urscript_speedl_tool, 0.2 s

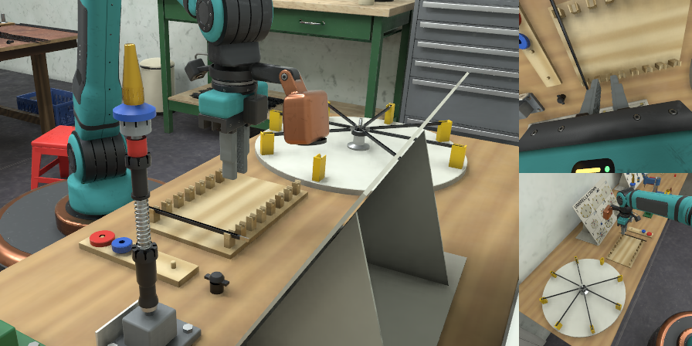R -30 307 738, 1 100 1, 51 -1 86, 18. Camera 403, 1 39 92, 100 -2 0

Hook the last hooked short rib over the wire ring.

speedl(in_tool([-0.013, -0.163, 0.125, 0.00, 0.00, 0.00]), a=5)
rq_move(213)
